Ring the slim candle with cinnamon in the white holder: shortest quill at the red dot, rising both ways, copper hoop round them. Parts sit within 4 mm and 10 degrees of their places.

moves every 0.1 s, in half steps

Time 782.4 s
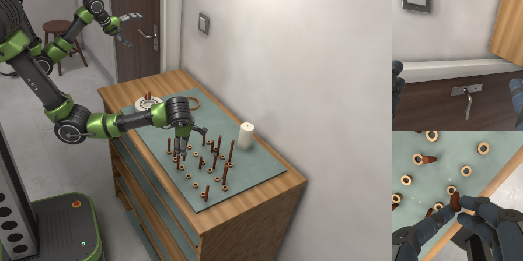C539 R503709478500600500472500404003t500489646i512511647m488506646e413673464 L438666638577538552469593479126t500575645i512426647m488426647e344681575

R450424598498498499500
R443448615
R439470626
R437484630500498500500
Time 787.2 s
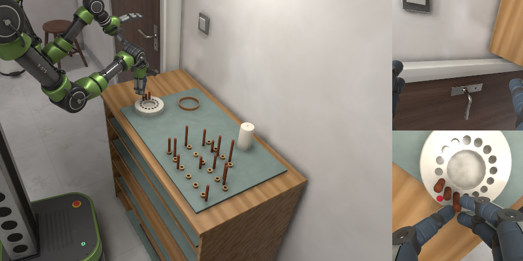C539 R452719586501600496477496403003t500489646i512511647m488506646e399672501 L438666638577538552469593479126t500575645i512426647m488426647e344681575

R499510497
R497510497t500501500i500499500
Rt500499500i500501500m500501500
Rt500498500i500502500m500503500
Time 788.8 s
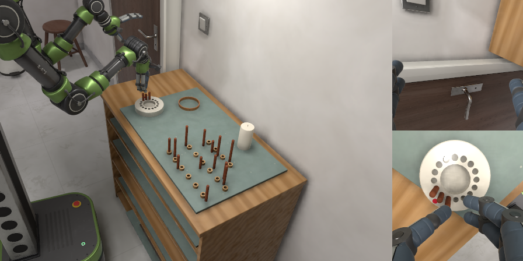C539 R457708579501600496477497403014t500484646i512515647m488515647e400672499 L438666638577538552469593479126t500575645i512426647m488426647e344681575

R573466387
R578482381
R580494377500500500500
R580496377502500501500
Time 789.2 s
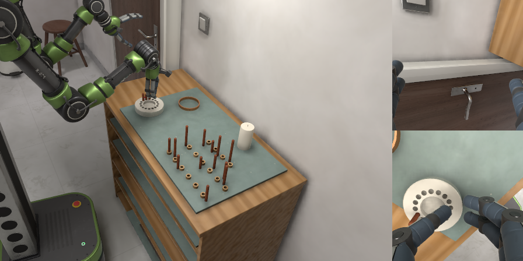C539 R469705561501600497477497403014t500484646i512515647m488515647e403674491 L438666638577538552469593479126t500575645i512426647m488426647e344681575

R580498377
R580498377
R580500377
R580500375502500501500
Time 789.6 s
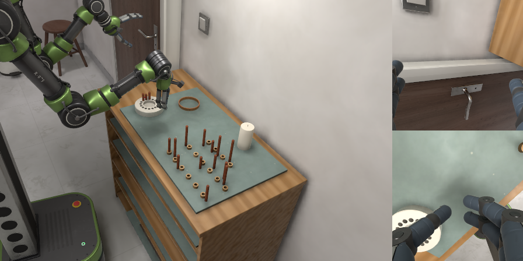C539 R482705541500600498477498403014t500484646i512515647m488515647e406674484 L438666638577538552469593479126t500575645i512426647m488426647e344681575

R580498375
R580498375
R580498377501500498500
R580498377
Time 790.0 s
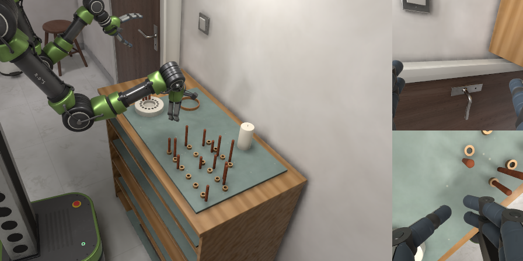C539 R496705522500600499477499403014t500484646i512515647m488515647e412673479 L438666638577538552469593479126t500575645i512426647m488426647e344681575

R580498377
R580502377500500500500
R579510379
R575528382
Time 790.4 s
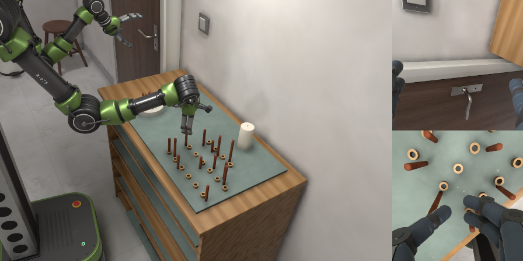C539 R509706503500600500477500403014t500484646i512515647m488515647e420669473 L438666638577538552469593479126t500575645i512426647m488426647e344681575

R570546389
R565558397
R557560411
R540546435
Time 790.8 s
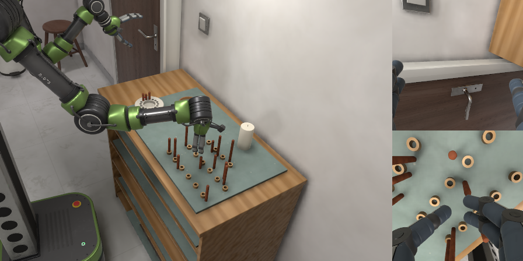C539 R520715487499600500477500403014t500484646i512515647m488515647e429665467 L439666638577538552469593479126t500575645i512426647m488426647e344681575

R524528458
R511512479
hold
hold
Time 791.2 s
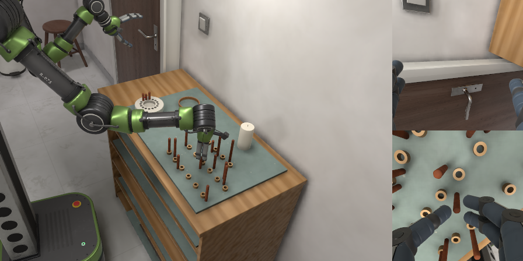C539 R522718483500600500477500403014t500484646i512515647m488515647e432663465 L438666638577538552469593479126t500575645i512426647m488426647e344681575

hold
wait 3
R497498503
hold
R497498503
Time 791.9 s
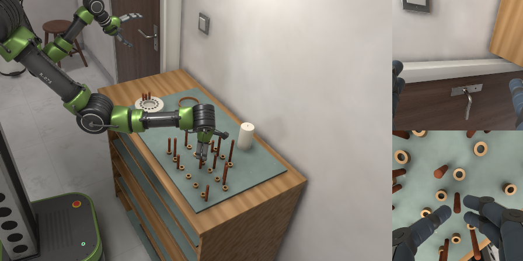C539 R522718483500600500477500403014t500484646i512515647m488515647e431663465 L438666638577538552469593479126t500575645i512426647m488426647e344681575

hold
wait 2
R497508501
R497520501t500501500i500498500m500499500
R497524501502500501500t500503499i500497499m500498499
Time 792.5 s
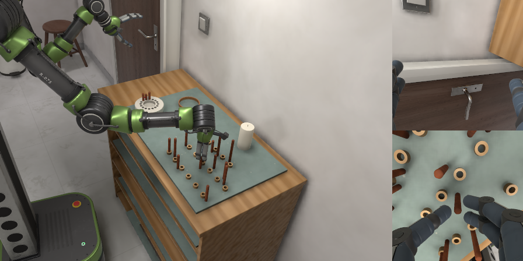C539 R522719483500600500477500403014t500484646i512515647m488515647e431663465 L438666638577538552469593479126t500575645i512426647m488426647e344681575

R497520501t500501500i500499500m500499500
R497512501t500501500i500499500
hold
hold
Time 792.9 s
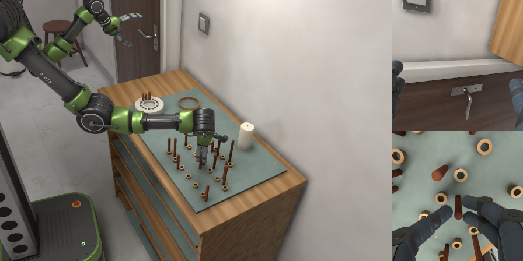C539 R522722484499600500477500403011t500485646i512513647m488514647e432663465 L439666638577538552469593479126t500575645i512426647m488426647e344681575

Rt500504500i500495500m500495500
Rt500505500i500494500
R498500499t500505500i500494500m500494500
Rt500501500i500494500m500499500
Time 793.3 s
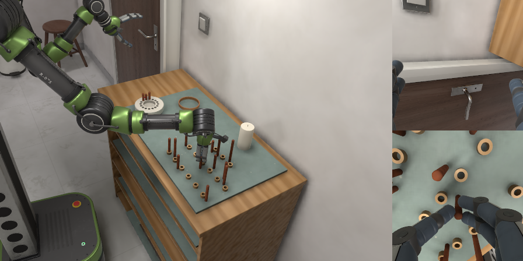C539 R522722484500600500477500403004t500489646i512508647m488511647e432663465 L438666638577538552469593479126t500575645i512426647m488426647e344681575

Rt500502499i500499499m500497499
Rm500497498
R497498501
R497492503
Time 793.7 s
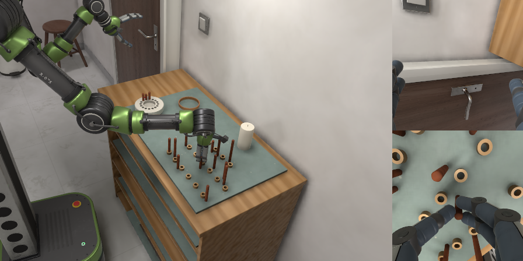C539 R522722484500600500477500403003t500489646i512507646m488511647e432662465 L438666638577538552469593479126t500575645i512426647m488426647e344681575

R492482508
R482458527
R471434549500498500500
R459416572
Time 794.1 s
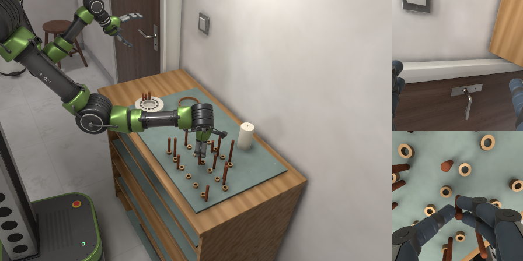C539 R520717487500600500478500403003t500489646i512507646m488511647e430664467 L439666638577538552469593479126t500575645i512426647m488426647e344681575

R450408588498496499500
R447406597497496501500
R445406601
R444406602499496502500
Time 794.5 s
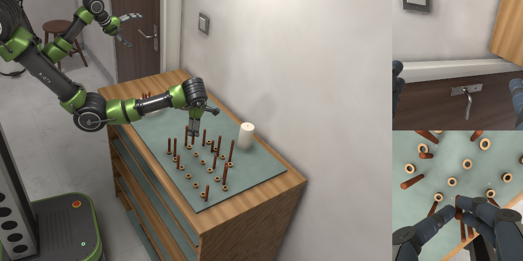C539 R512703501500600499480499402003t500489646i512507646m488511647e426666472 L438666638577538552469593479126t500575645i512426647m488426647e344681575

R442410603499496502500
R439422609499494502500
R435436614499494502500
R432458621498494504500
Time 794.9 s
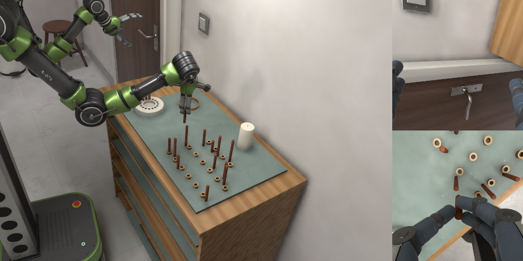C539 R505691516499600498482498402003t500489646i512507646m488511647e424667479 L438666638577538552469593479126t500575645i512426647m488426647e344681575

R430476627
R429490629499494502500
R429496629499494502500
R429504629
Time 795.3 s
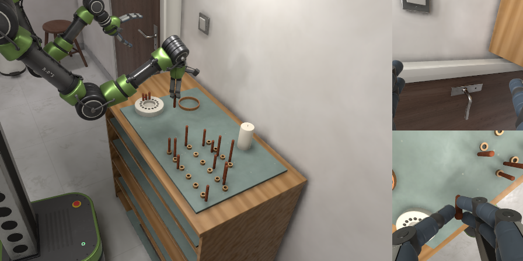C539 R492687539498600497485497401003t500489646i512507646m488511647e420667488 L438666638577538552469593479126t500575645i512426647m488426647e344681575

R430514627499494502500
R433534624
R436554616500494500500
R439572609500496500500
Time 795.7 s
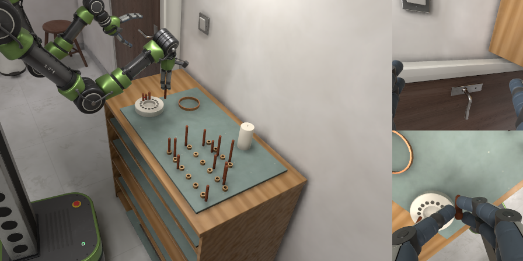C539 R483690557497600496488496401003t500489646i512507646m488511647e416666496 L438666638577538552469593479126t500575645i512426647m488426647e344681575

R442582603500496500500
R442586602500496500500
R443584600500496500500
R446574599502496501500
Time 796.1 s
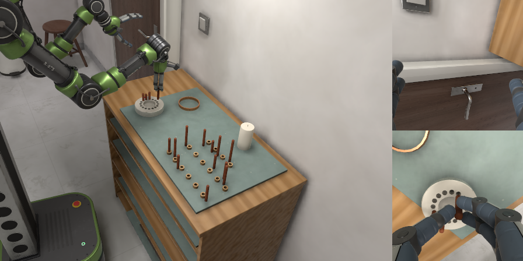C539 R473705576497600495490495401003t500489646i512507646m488511647e412666502 L438666638577538552469593479126t500575645i512426647m488426647e344681575

R448560593503496499500
R459540572503496499500
R472520547
hold
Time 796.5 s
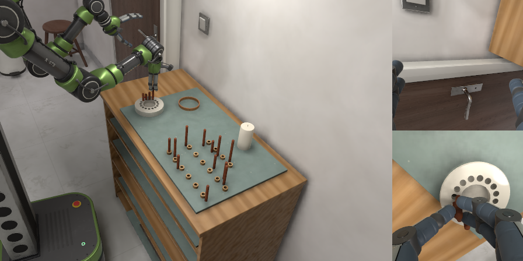C539 R466713589497600496492495400003t500489646i512507646m488511647e410663508 L438666638577538552469593479126t500575645i512426647m488426647e344681575

hold
hold
hold
hold
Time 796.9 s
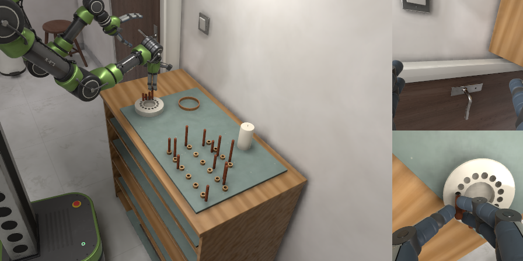C539 R465713590497600496493496400003t500489646i512507646m488511647e410663508 L438666638577538552469593479126t500575645i512426647m488426647e344681575

hold
hold
hold
R498498495
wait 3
R502500496501500498500
R502502496503500497500
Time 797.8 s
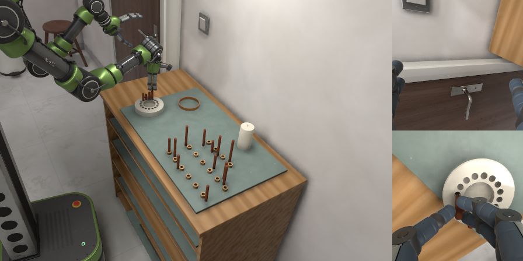C539 R465714590498600496493496400003t500489646i512507646m488511647e410664508 L438666638577538552469593479126t500575645i512426647m488426647e344681575

R502504496
R500506496503500497500
R500506496
R499508497
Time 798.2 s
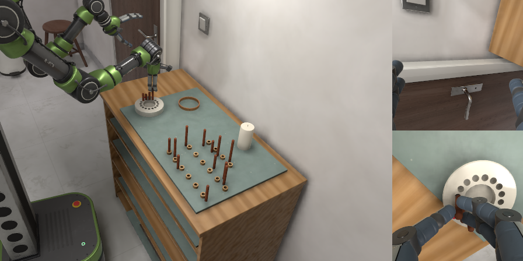C539 R466715589499600498493498400003t500489646i512507646m488511647e409664507 L438666638577538552469593479126t500575645i512426647m488426647e344681575

R499510497
R499512497
hold
hold
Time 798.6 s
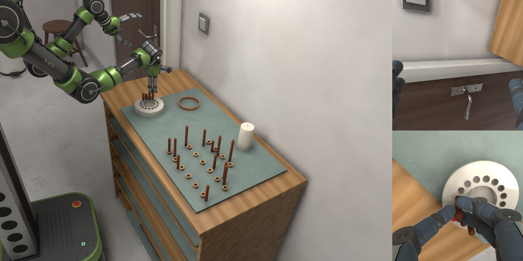C539 R466717589499600498493498400003t500489646i512507646m488511647e409665507 L438666638577538552469593479126t500575645i512426647m488426647e344681575

hold
hold
R498506499
R496510498m500498499
R496510498t500501500m500499500
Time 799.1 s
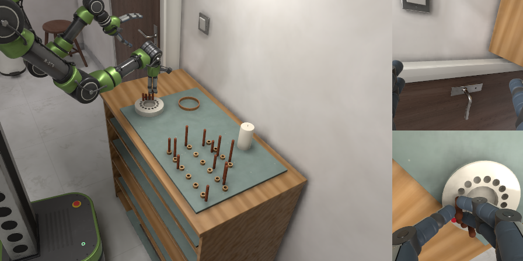C539 R465718590499600498493498400003t500489646i512507646m488511647e409665507 L438666638577538552469593479126t500575645i512426647m488426647e344681575

Rt500499500i500501500m500501500
R499502497t500497500i500503500m500502500
Rt500496500i500504500m500503500
Rt500496500i500505500m500504500
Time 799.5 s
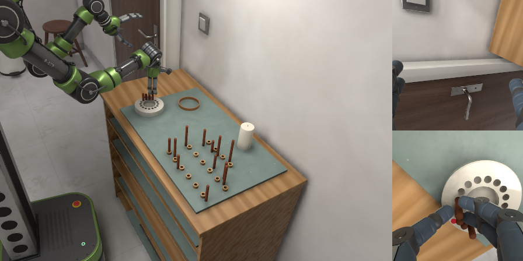C539 R465718589499600498493498400009t500486646i512510646m488513647e409665507 L438666638577538552469593479126t500575645i512426647m488426647e344681575

Ri500505500m500503500
Rm500501500
R499496497
R500490496
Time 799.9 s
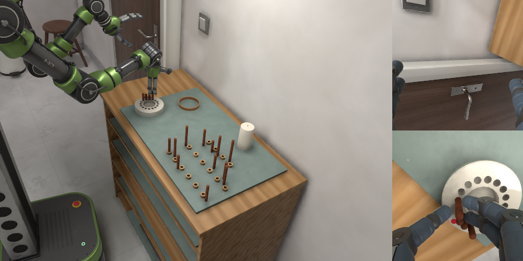C539 R465718589499600498493498400014t500484646i512514646m488515647e409665507 L438666638577538552469593479126t500575645i512426647m488426647e344681575

R504480491
R518460473501502498500
R535444452501504498500
R557444426501508498500
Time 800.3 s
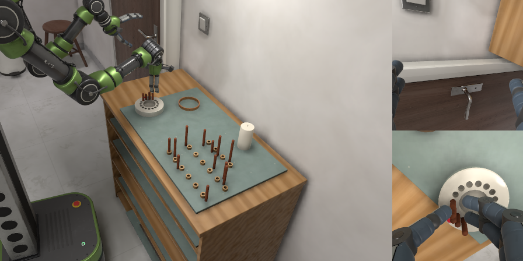C539 R469712585500600498491498400014t500484646i512514646m488515647e410665505 L438666638577538552469593479126t500575645i512426647m488426647e344681575

R572454406500508500500
R584472392500510500500
R588484387500510500500
R590494384500510500500
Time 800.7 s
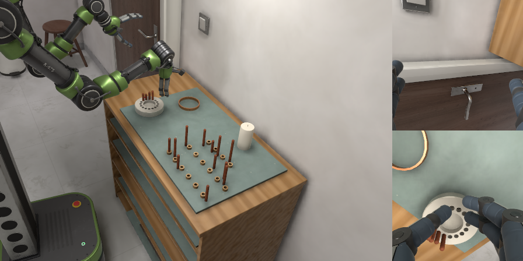C539 R482708569500600499486499401014t500484646i512514646m488515647e414666499 L438666638577538552469593479126t500575645i512426647m488426647e344681575

R590498384500510500500
R590498384500510500500
R589498385503510499500
R589498385501510498500
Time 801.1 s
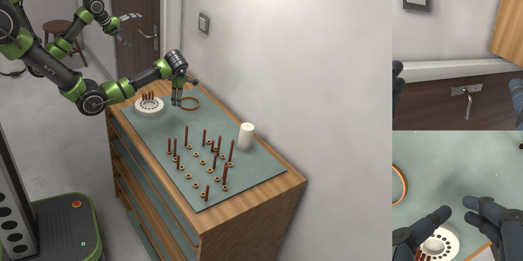C539 R497708551500600500481500402014t500484646i512514646m488515647e419666492 L438666638577538552469593479126t500575645i512426647m488426647e344681575

R590498384501510498500
R592498384501512498500
R590498384500512500500
R591498386500510500500
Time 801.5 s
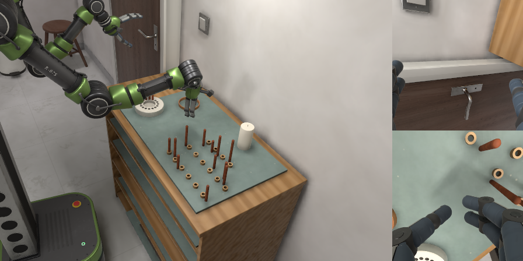C539 R510708535500600500475500403014t500484646i512514646m488515647e426663486 L438666638577538552469593479126t500575645i512426647m488426647e344681575

R589500385500510500500
R588510389501510498500
R582524393501510498500
R567542411501508498500
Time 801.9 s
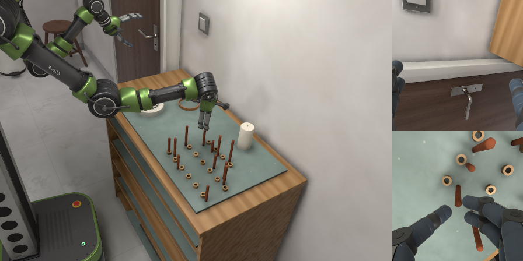C539 R526710516500600501469500405014t500484646i512514646m488515647e435658480 L438666638577538552469593479126t500575645i512426647m488426647e344681575

R550554432498506499500
R530546458498504499500
R513532479
R503516493
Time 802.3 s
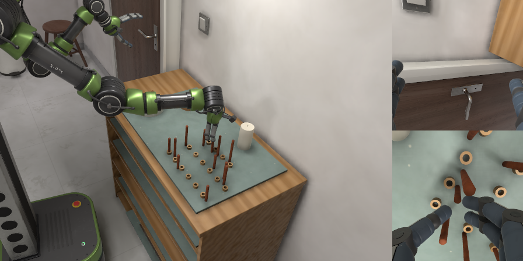C539 R532717509500600500467500406014t500484646i512514646m488515647e441653477 L439666638577538552469593479126t500575645i512426647m488426647e344681575

hold
hold
hold
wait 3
R497496503
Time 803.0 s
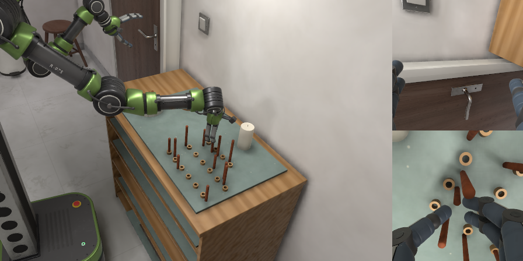C539 R532718509500600500467500406014t500484646i512514646m488515647e441653477 L438666638577538552469593479126t500575645i512426647m488426647e344681575

hold
hold
hold
hold
R496510498
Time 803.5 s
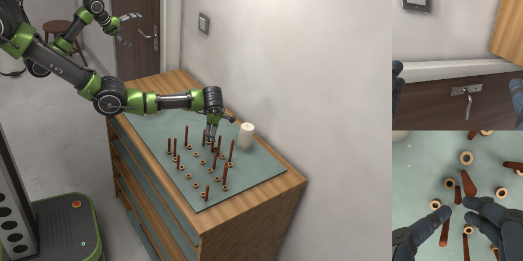C539 R532718509500600500467500406014t500484646i512514646m488515647e441653477 L438666638577538552469593479126t500575645i512426647m488426647e344681575

R496522498t500501500i500501501m500499500
R497526497t500503499i500499500m500497499
R498522499t500502500m500498500
R498512499t500501500
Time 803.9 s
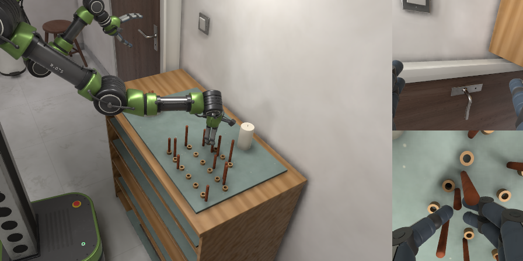C539 R532721509500600500467500406011t500486645i512514646m488513647e441653477 L438666638577538552469593479126t500575645i512426647m488426647e344681575

Ri500499500
hold
Rt500504500i500497500m500495499
Rt500505500i500496500m500494499
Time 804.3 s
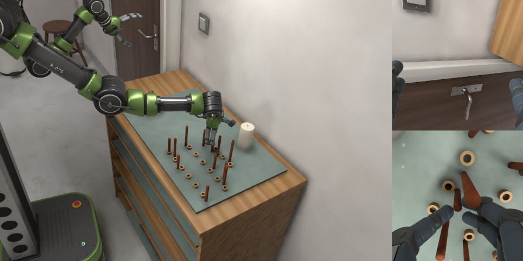C539 R532722509500600500467500406008t500487646i512512646m488511647e442653477 L438666638577538552469593479126t500575645i512426647m488426647e344681575

Rt500505500i500496500m500494500
Rt500501500i500501500m500495500
Rt500501500i500499500m500498500
Rt500503499i500498499m500500499
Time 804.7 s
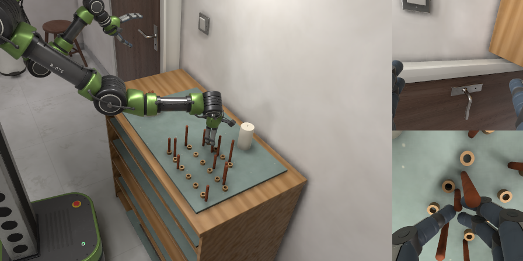C539 R532722509500600500467500406003t500489646i512512647m488506647e442653477 L438666638577538552469593479126t500575645i512426647m488426647e344681575

Ri500497499
R498492499i500496499
R498482499
R498458499i500497499
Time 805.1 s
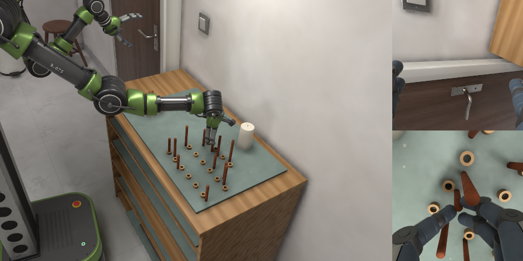C539 R532721509500600500467500406002t500490646i512512647m488507646e441653477 L438666638577538552469593479126t500575645i512426647m488426647e344681575

R496432500
R489406506500498500500
R478392517498496499500
R458388534498492499500
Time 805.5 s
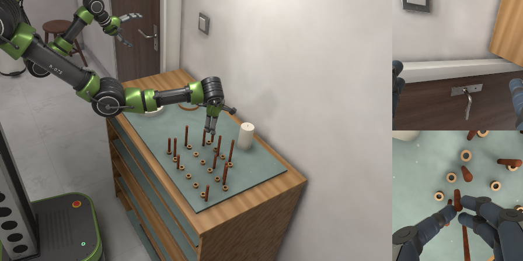C539 R530707510500600500468500405002t500490646i512512647m488507646e440654477 L438666638577538552469593479126t500575645i512426647m488426647e344681575

R436394554498490499500
R418410572498486499500
R405430582497484501500
R398454589497482501500
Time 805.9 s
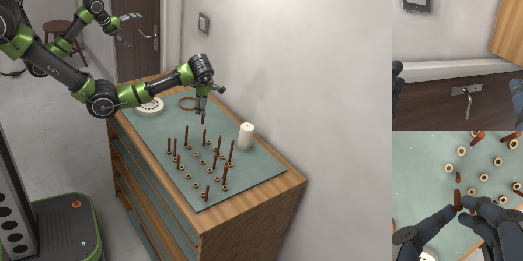C539 R520694520501600499474499403002t500490646i512512647m488507646e433659481 L438666638577538552469593479126t500575645i512426647m488426647e344681575

R392474593497480501500
R390490597497480501500
R389496599498480499500
R389498599498480499500
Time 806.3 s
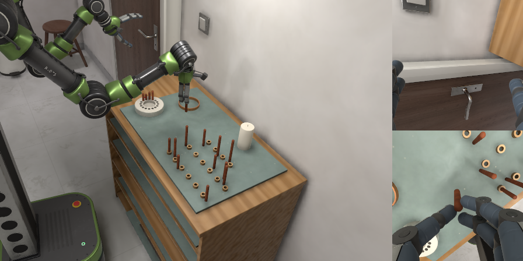C539 R503691535502600497485498401002t500490646i512512647m488507646e425664487 L438666638577538552469593479126t500575645i512426647m488426647e344681575

R387500598498480499500
R387500598499480502500
R388502596499480502500
R392514593500480500500
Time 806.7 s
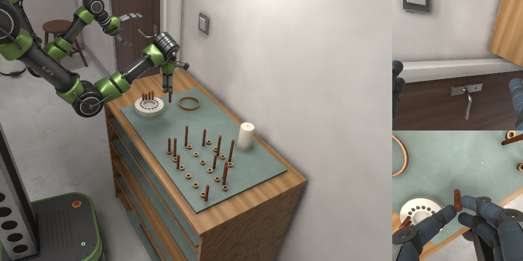C539 R483691553502600496498496400002t500490646i512512647m488507646e416668492 L438666638577538552469593479126t500575645i512426647m488426647e344681575

R394530592500480500500
R400552588500482500500
R404570584500484500500
R409582579500484500500
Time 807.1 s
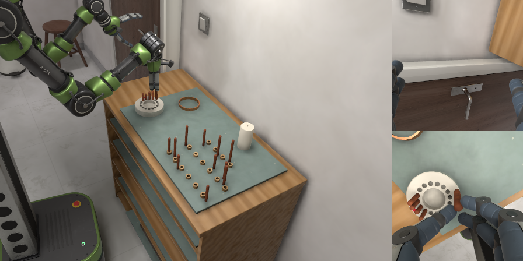C539 R467700567503600496507496400002t500490646i512512647m488507646e408670496 L438666638577538552469593479126t500575645i512426647m488426647e344681575

R410586575500484500500
R413576574500484500500
R419562570500484500500
R436542555
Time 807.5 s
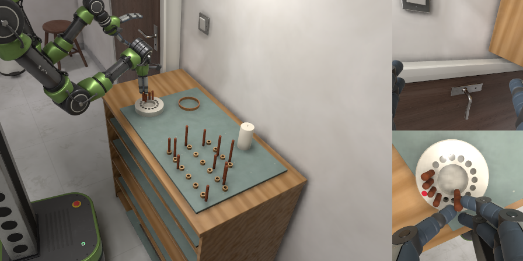C539 R455711578503600495515495401002t500490646i512512647m488507646e402672498 L438666638577538552469593479126t500575645i512426647m488426647e344681575

R455522535503492499500
R475508518
hold
hold
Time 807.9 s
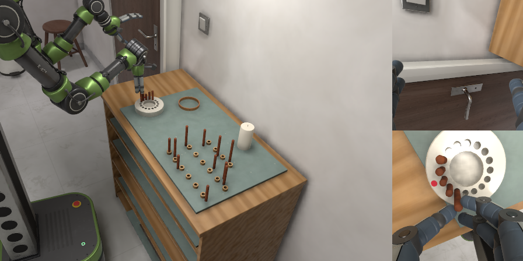C539 R450714583504600496519496402002t500490646i512512647m488507646e400672499 L438666638577538552469593479126t500575645i512426647m488426647e344681575

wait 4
R500498496
hold
hold
hold
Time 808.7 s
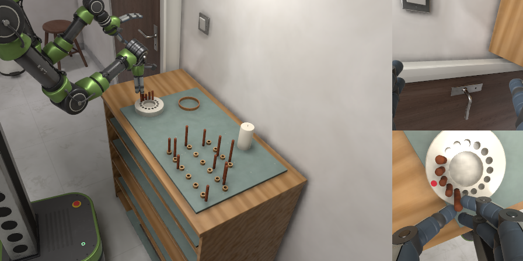C539 R450714583504600497519496402002t500490646i512512647m488507646e400672499 L438666638577538552469593479126t500575645i512426647m488426647e344681575

hold
R499502497499500502500
R499506497498500504500
R499508497
R499510497
